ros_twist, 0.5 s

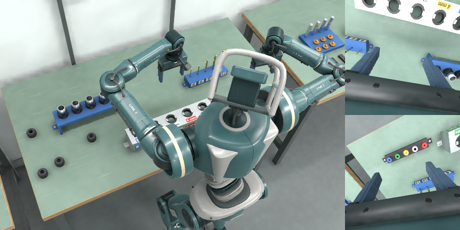R 292 -344 1074, 0 0 -100, 17 99 0, 90. L 438 15 1063, 0 0 -100, 0 100 0, 89. Base. Camera -480 543 2307, 49 -29 -82, -44 -90 6

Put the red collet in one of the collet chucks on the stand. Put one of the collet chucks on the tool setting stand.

right_twist: {linear: {x: 0.027, y: 0.089, z: -0.173}, angular: {x: -0.01, y: 0.01, z: -0.65}}
right_gripper: {position: 0.039}
left_twist: {linear: {x: 0.104, y: 0.163, z: -0.085}, angular: {x: 0.00, y: 0.00, z: 0.00}}
left_gripper: {position: 0.050}
cmd_vel: {linear: {x: 0.000, y: 0.000}, angular: {z: 0.000}}
